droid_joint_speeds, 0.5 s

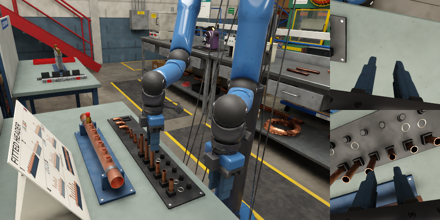R joints -50 26 69 0 -94 54, 405 177 124, 0 0 -100, 6 100 0, 32. L joints 45 -2 107 0 -104 -40, 320 457 128, 0 0 -100, -9 100 0, 32. Torso joints 839. Base. Camera 647 860 555, -36 -85 -38, -93 38 2

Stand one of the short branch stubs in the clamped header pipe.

[-0.07, 0.18, -0.77, 0.00, 0.59, -0.19, 0.66, 0.00, 0.00, 0.00, 0.00, 0.00, 0.00, 0.66, 0.000, 0.000, 0.000, 0.000]
